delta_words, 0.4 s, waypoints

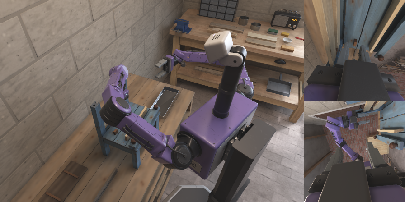R 36 786 1074, -64 0 -77, 0 100 0, 66. L -181 873 851, -9 97 -22, 91 0 -42, 28. Base. Camera 1196, 0 69 72, 100 0 0

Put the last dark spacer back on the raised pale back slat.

R right 0 L left 5 down 84 near 37 tipnear 18 cw 1 tipleft 8 B500500500
